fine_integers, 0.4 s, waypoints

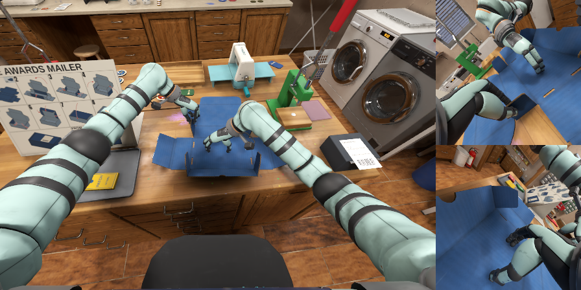R 466 -5 14, 1 1 -100, 9 100 1, 60, tips 13 2 104, 18 75 105, 3 75 105. L 576 97 54, -9 0 -100, -7 100 1, 0, tips 13 -34 105, 13 -46 106, 5 -37 62. Base. Head -1 49. Camera 108 0 531, 59 -1 -81, -1 -100 0
46571,-504,1415,1478,31309,120,5987,1251,223,10397,1766,7479,10508,341,7461,10465,57577,9733,5433,1086,-30532,-47,0,1293,-3381,10521,1348,-4627,10590,545,-3653,6244,0,0,0,-90,8592

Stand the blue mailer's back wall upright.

46606,-691,510,1468,31366,1,5779,1244,442,10420,1840,7481,10517,326,7469,10563,56600,9648,6164,970,-30955,-29,0,1493,-4981,9822,1663,-3121,9823,546,-3661,5790,2,-3,0,-112,8577
